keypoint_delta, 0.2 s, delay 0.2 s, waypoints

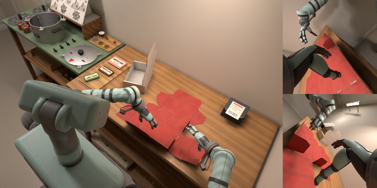R 282 874 501, -10 86 51, -47 -49 74, 81, tips 12 -21 97, 18 98 99, 3 99 100. L 63 906 601, 7 99 11, -84 0 55, 60, tips 13 -4 104, 18 -75 106, 3 -77 105. Base. Camera 1005, 3 75 67, 100 -4 0

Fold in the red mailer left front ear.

R427491549531500458497544455t500509505i500488506m500488505 L433497511493505465502498516t499499500i500502500m500503500 B500500500
